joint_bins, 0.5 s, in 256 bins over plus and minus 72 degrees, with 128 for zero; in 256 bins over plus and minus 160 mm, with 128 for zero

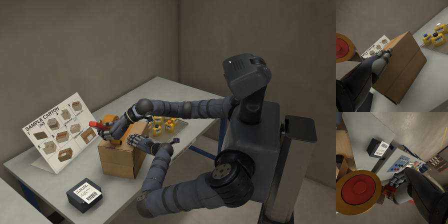R joints 63 21 -53 104 34 -74 -80, 646 -27 359, 97 -10 -22, -7 77 -63, 16, tips 12 27 125, 23 57 124, 4 59 125, -13 60 122, -27 60 110. L joints 54 3 -87 89 -5 -62 75, 537 -178 135, 40 -20 -89, -80 40 -45, 31, tips 56 -104 74, 27 -145 96, 4 -154 100, -18 -145 96, -40 -123 85. Torso joints 726. Base. Camera 44 827 1088, 28 -79 -54, -95 -32 -2

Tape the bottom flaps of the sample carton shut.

135 115 116 120 119 117 128 2 128 128 128 128 128 128 128 128 128 128 128 128 128 128 128 128 128 128 128 128 128 128 42 128 128 128 128 129 130 128 129 129 128 128 128 128 128 128 128 128 128 128
